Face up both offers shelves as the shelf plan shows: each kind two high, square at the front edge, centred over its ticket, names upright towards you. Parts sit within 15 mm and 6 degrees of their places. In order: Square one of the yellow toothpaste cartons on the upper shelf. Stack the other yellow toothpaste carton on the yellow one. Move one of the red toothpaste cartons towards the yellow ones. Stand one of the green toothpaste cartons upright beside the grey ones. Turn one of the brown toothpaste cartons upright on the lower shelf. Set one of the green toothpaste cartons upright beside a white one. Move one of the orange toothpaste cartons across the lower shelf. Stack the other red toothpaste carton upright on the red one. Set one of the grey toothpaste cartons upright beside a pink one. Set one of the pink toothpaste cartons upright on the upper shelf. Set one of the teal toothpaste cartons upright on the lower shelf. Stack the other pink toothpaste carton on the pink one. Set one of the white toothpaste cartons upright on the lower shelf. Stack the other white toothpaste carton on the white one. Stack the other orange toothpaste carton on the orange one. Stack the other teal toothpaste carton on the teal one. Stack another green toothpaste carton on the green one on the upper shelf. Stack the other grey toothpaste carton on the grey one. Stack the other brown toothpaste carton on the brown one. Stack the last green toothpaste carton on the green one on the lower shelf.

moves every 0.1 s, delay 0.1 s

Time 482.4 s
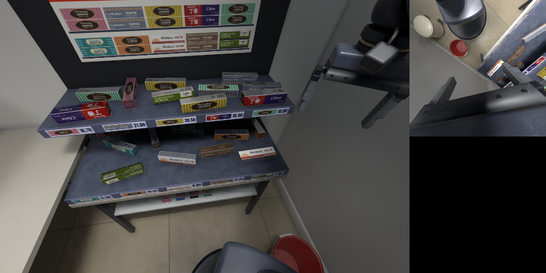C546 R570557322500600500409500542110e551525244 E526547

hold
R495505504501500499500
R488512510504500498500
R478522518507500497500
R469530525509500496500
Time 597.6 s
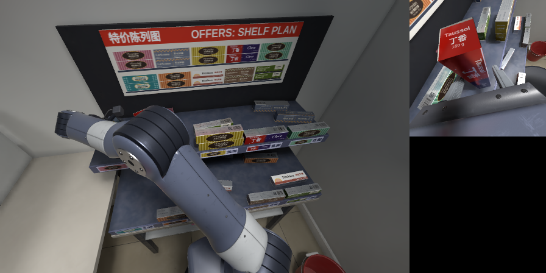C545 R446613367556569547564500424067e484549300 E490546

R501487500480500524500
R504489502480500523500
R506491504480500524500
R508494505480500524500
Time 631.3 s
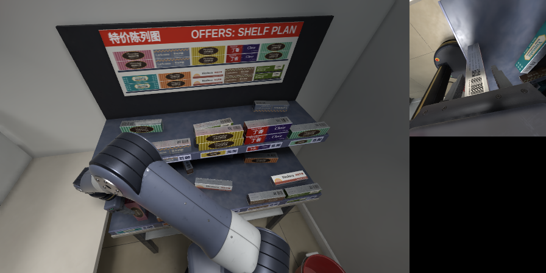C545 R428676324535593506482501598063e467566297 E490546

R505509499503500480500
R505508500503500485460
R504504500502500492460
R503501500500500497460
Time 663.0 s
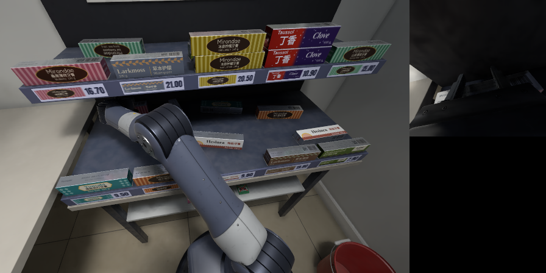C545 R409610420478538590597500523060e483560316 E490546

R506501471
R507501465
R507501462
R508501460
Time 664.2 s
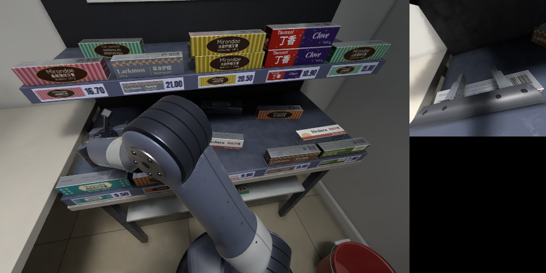C545 R417610378478537590597501523060e492541292 E490546

R502490488
R502481497
R501484500
hold
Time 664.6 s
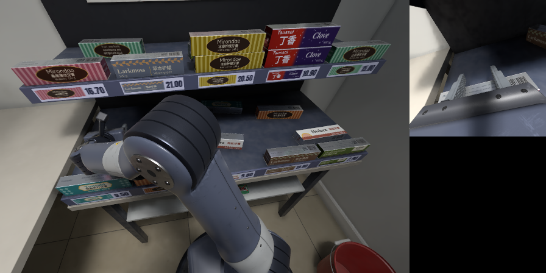C545 R418606370478538590597500523060e495538289 E490546

hold
hold
R502493497500501503500
R503488494501502507500
R504489489503503513500
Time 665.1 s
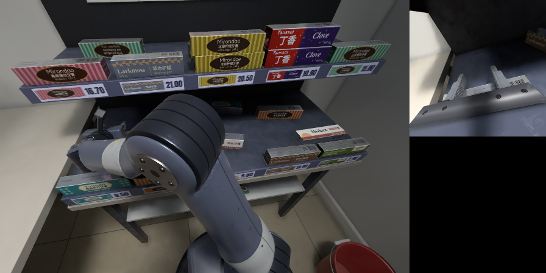C545 R418604370478537590597502523060e496537288 E490546

R505494484503504520500
R507494481499505529500
R507494480495506536500
R508493483489507539500
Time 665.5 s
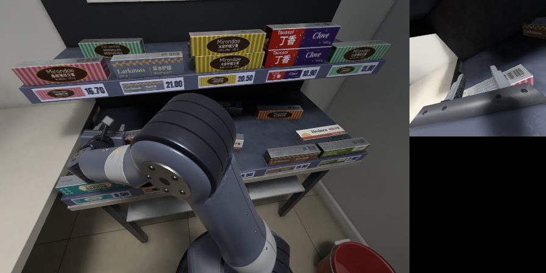C545 R420600364474529592594531517060e500535284 E490546

R507493486482506540500
R507493489478506540500
R507496492476507538500
R506497493474508536500
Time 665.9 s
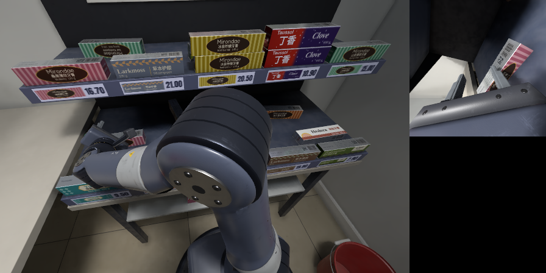C545 R423597357465532588560579495060e509531281 E490546

R505499494472509534503
R505500494471510533500
R506501494471510532500
R506501494470511531500
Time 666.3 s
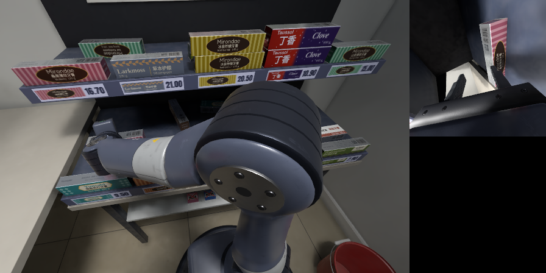C545 R425597354455546577511588454060e517528279 E490546

R505502495470512529500
R504502495472512525500
R504503496473511522500
R504503496476510519500
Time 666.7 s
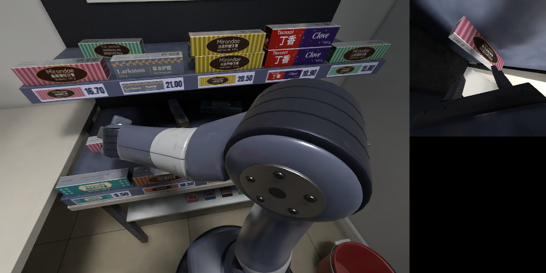C545 R427598352446556563467554423063e523527278 E490546

R504503497479509517500
R503503497480509515500
R503502497480509514500
R503502497480508513500
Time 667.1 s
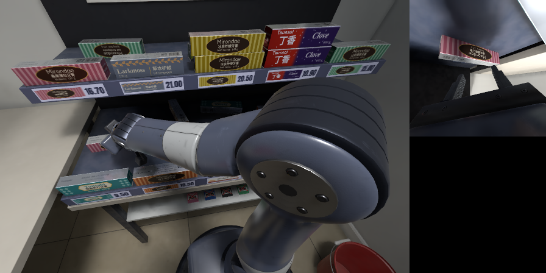C545 R428600351439560551445515417063e526527277 E490546

R504503498480509513500
R503503498479510514500
R503503498477510515500
R504504498473511516500
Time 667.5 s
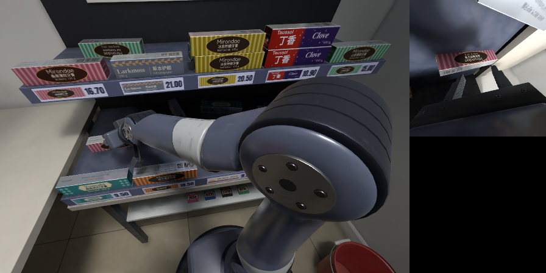C545 R429601350433561542435479427063e527527278 E490546

R504505499470512516500
R504506500465514518500
R504506502463515518500
R504506504461515517500
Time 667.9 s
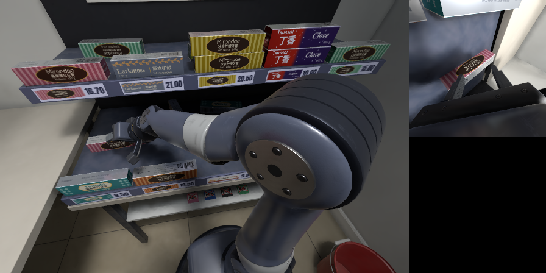C545 R431603349424559527435436459063e526527281 E490546

R504506506461513516500
R504506508461513514500
R504506510459512512500
R503504511458511511500
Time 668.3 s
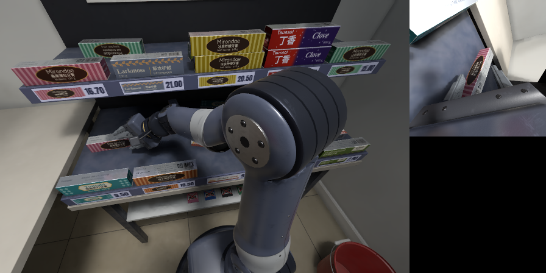C545 R432606352415552511451415519063e523529289 E490546

R503503513458510509500
R504501514457510506500
R504499515457509503500
R504497514460507501500
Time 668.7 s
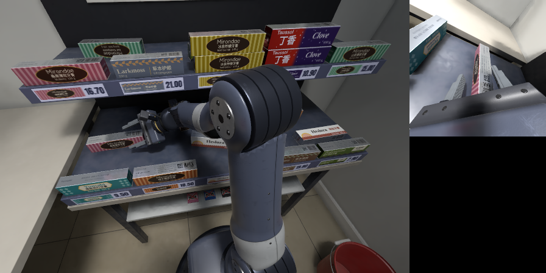C545 R433607358410542494468442575063e519533301 E490546

R504496513463506500500
R503496511470505500500
R502497508478503499500
R502497504488501499500
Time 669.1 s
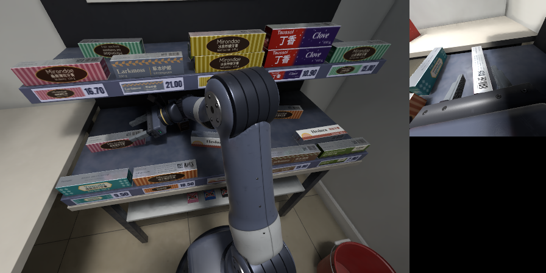C545 R434606363409536482475485596063e517538311 E490546

hold
hold
hold
R492513498
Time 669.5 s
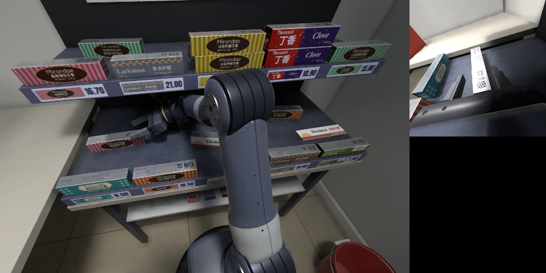C545 R435606365409534478477501597063e517539313 E490546

R484525496
R483526496
R487519496
R493511497
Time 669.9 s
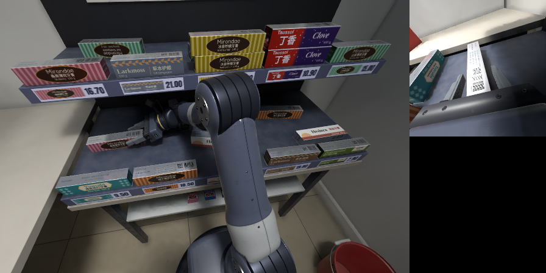C545 R429615363409534478476500597063e513543317 E490546

R499503499
hold
R501499500500499500460
R501499500500499500460
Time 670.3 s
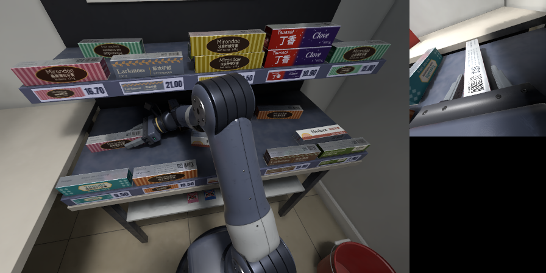C545 R427617363409534478476500597063e512544318 E490546

R501499500500500500460
R501499499500500500460
R501499499500500500460
hold
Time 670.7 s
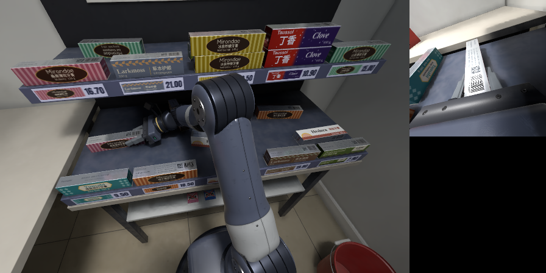C545 R428617363409534477476501597039e511544318 E490546

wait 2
R501490497501500501500
R501482492503501502500
R502477481507502505500
R503475469511503507500
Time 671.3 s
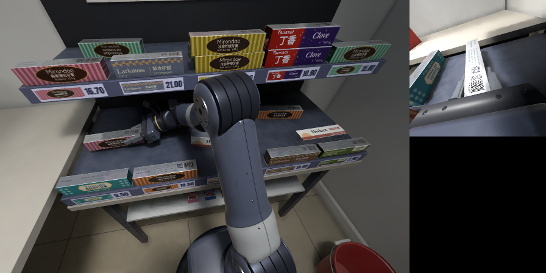C545 R428613361408534478477498597039e513542315 E490546

R504468460513504508500
R504461458513504506500
R503453461510503503500
R502447468507503500500
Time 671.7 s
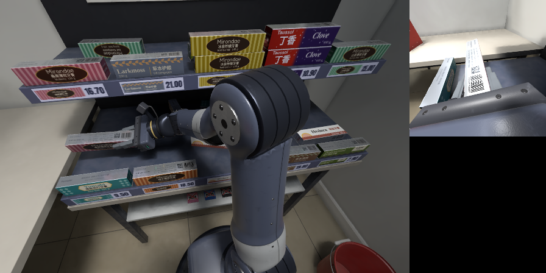C545 R429598344404527491484477596039e520531297 E490546

R501444475505502499500
R501442480504502498500
R500441487503502497500
R499438491502502497500
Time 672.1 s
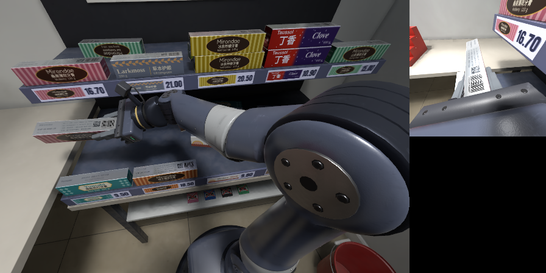C545 R429577335405530496487471595039e532526276 E490546

R497439499500501498500
R495440507498500499500
R493445519495499499500
R492454529491499500500
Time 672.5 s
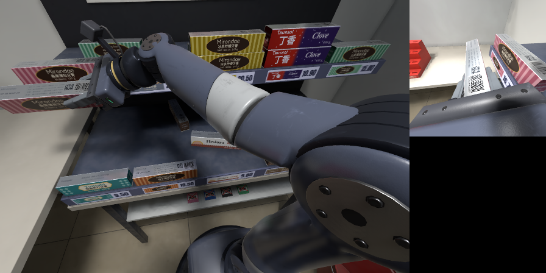C545 R428547335406535497486472595039e536526270 E490546

R492465534489499500500
R492474533489498501500
R494482529490498501500
R496489521492499501500
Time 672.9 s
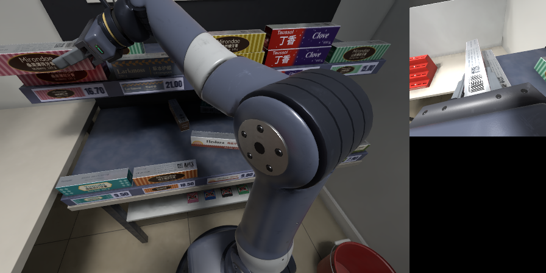C545 R424534349407535489483487598039e526528285 E490546

R499494510496500501500
hold
R501498500
hold
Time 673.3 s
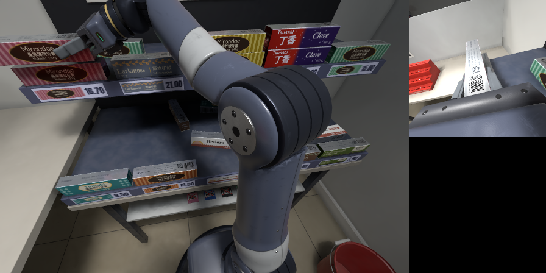C545 R423532353407534486483492598039e522530292 E490546

R501498501499500500500
R499497509496500500500
R497497517494499500500
R497506516494499500500
R498512509
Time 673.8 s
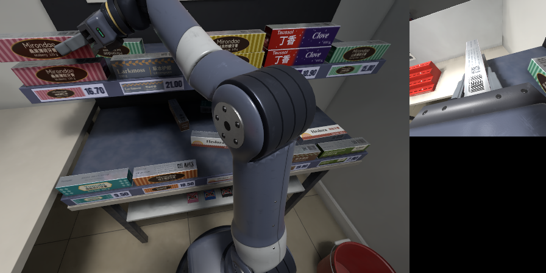C545 R422531357407534484482497598039e520531297 E490546

R500510502499500500500
R501505500500500500518
R502501499500500500500
hold
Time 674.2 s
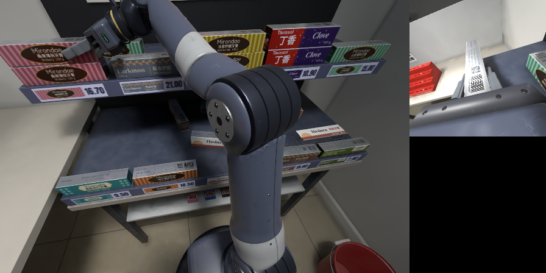C545 R421535359407534483482501598039e519532299 E490546

R501499499
hold
hold
hold
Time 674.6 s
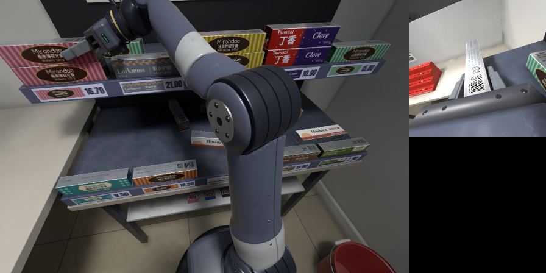C545 R421535359408534483482501598048e519532299 E490546

hold
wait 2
R509489501501500500500
R517479502502500500500
R524474503506500499500
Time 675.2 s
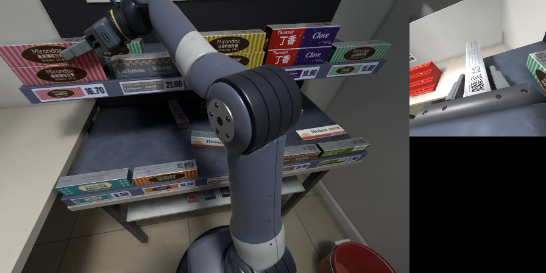C545 R422534359408534483482500598057e519532299 E490546

R530475502509500497500
R541480495510500494500
R551487488510500490500
R559498483508501487500
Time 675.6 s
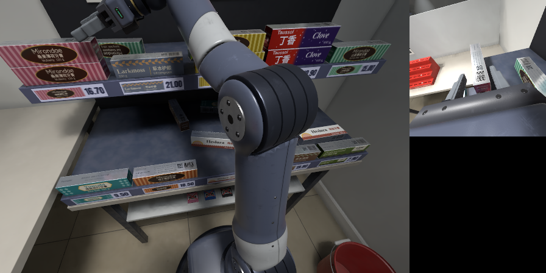C545 R436524359409540487482490598057e524531296 E490546

R562509481506501485500
R565518482505502483500
R565524486504502482519
R564527489504502482500
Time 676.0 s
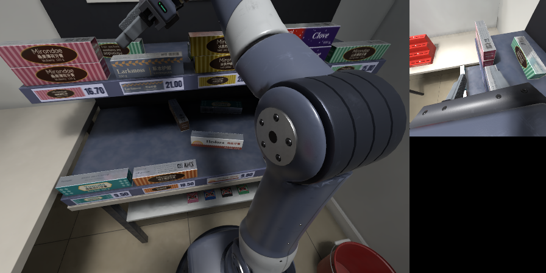C545 R462527353420559494481483597057e532527283 E490546

R564530491504503482500
R564531493504503482500
R564532495503503481500
R565533496502503481500
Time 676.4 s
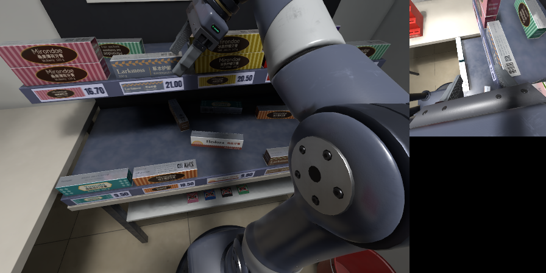C545 R489539349437577502481482596076e536526271 E490546

R565532497501502482500
R564532498501502482500
R564532499501502481500
R565532500501502480500
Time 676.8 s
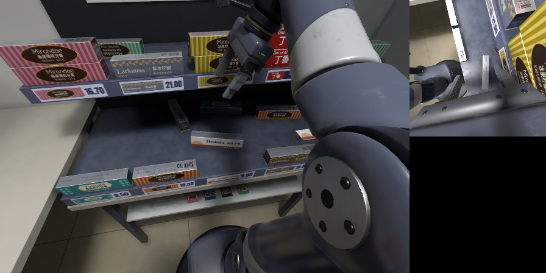C545 R517553348459591507480484597076e536526265 E490546

R564532502500502480500
R565533503501502480500
R564533504503502480500
R564533505504502480500
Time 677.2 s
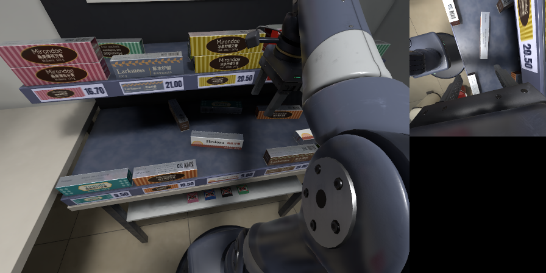C545 R544567349486599509479488597076e535526263 E490546

R564532507505502480500
R563532509505502479500
R563533510505502479500
R562532512505501479500
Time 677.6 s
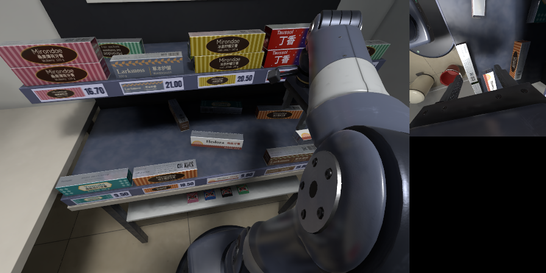C545 R572581352515598516479487597076e534526264 E490546

R563531515505501479500
R561528520503501480500
R557525524500502480500
R550520530497502482500
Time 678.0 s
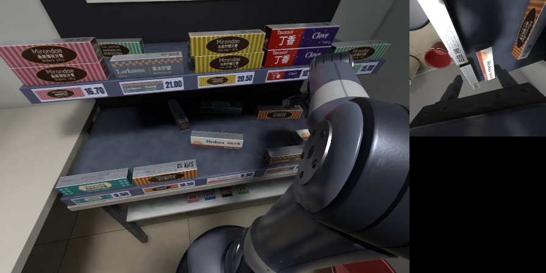C545 R598594358542588521477488597076e537526272 E490546

R541515532495502486500
R530515526496502490500
R519515517497501494500
R510510509
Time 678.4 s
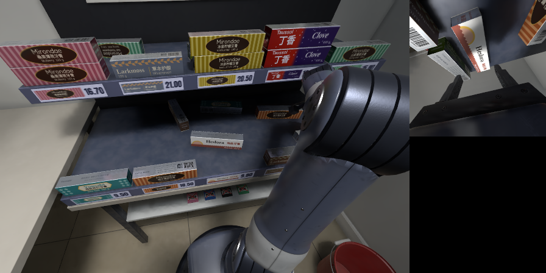C545 R616601370560578514479498598076e546529290 E490546

hold
hold
hold
hold
hold
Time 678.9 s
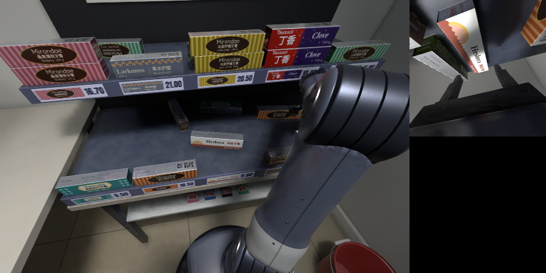C545 R619604373562577513479500598076e548530294 E490546

R499500500
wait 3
R506512501
R511524503
R514528504
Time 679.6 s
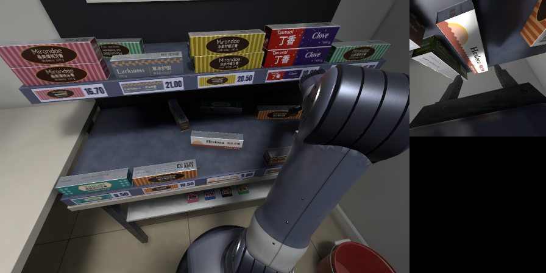C545 R620605373562577513479500598076e549530295 E490546

R513525503
R511522501
R508517501
R504509500
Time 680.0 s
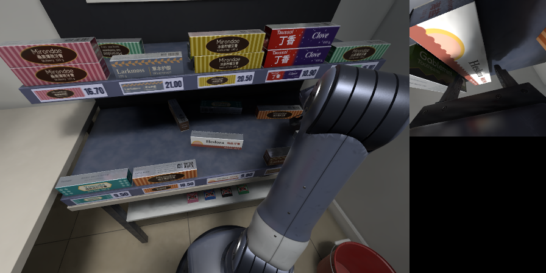C545 R625617374562577513480500598076e553533301 E490546

hold
hold
R500499500500500500460
R500499500500500500460
